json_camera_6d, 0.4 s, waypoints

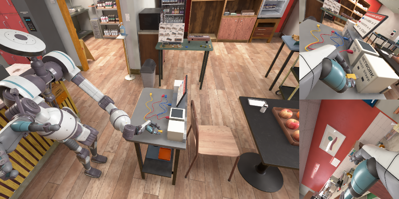R -325 130 417, 94 15 -30, -33 59 -74, 119, tips 21 -14 152, 30 130 154, 6 130 155. L 71 248 1171, 85 47 22, -15 62 -77, 5, tips 24 -40 153, 24 -77 154, 9 -56 80. Base. Camera 1023, -6 -76 -65
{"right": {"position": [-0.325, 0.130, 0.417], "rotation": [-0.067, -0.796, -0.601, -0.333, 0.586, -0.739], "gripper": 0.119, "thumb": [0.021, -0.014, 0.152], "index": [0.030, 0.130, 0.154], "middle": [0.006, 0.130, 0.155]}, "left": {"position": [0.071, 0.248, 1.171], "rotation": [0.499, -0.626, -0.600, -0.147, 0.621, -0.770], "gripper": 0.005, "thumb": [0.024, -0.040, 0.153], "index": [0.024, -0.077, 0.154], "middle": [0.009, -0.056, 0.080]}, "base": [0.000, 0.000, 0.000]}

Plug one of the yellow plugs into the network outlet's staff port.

{"right": {"position": [-0.325, 0.131, 0.417], "rotation": [-0.067, -0.796, -0.602, -0.333, 0.586, -0.739], "gripper": 0.119, "thumb": [0.021, -0.014, 0.152], "index": [0.030, 0.130, 0.154], "middle": [0.006, 0.130, 0.155]}, "left": {"position": [0.079, 0.252, 1.168], "rotation": [0.499, -0.617, -0.608, -0.155, 0.627, -0.764], "gripper": 0.000, "thumb": [0.025, -0.045, 0.152], "index": [0.024, -0.072, 0.153], "middle": [0.009, -0.056, 0.080]}, "base": [0.000, 0.000, 0.000]}
